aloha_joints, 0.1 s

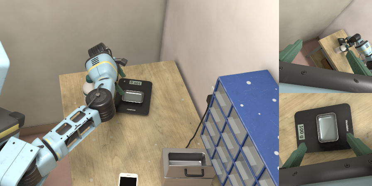R joints 125 24 -101 59 71 -91 -76, 696 -303 110, 18 -45 -87, -93 -37 -1, 100. L joints 56 105 29 128 -64 65 52, 383 298 461, 77 -39 -50, -20 -90 39, 110. Torso joints 363. Camera -326 -759 1296, 63 23 -74, 39 -92 5
[0.979, 1.828, 0.510, 2.233, -1.118, 1.133, 0.906, 1.00, 2.189, 0.411, -1.768, 1.026, 1.232, -1.591, -1.327, 0.91, 0.363]

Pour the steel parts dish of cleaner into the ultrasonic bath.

[0.979, 1.828, 0.510, 2.233, -1.117, 1.133, 0.906, 1.00, 2.189, 0.410, -1.768, 1.026, 1.231, -1.591, -1.327, 0.91, 0.363]
